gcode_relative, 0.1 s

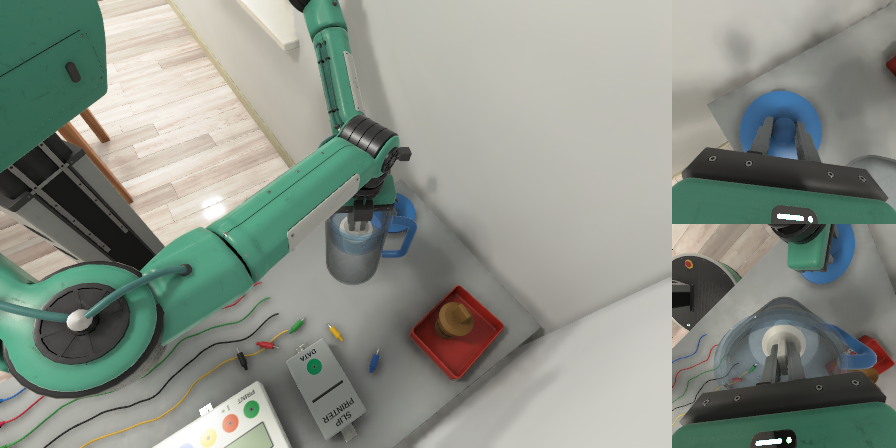R 556 174 961, -1 1 -100, 88 47 0, 10. L 593 353 818, 53 13 -84, 25 -97 1, 32. Base. Camera 655 -168 1507, -21 50 -84, 91 41 2

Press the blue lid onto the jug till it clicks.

T1 G91 G1 X0.2 Y0.4 Z0.2 A0.0 B0.0 C0.0 S30.2
T2 G91 G1 X0.0 Y0.0 Z0.0 A0.0 B0.0 C0.0 S0.0
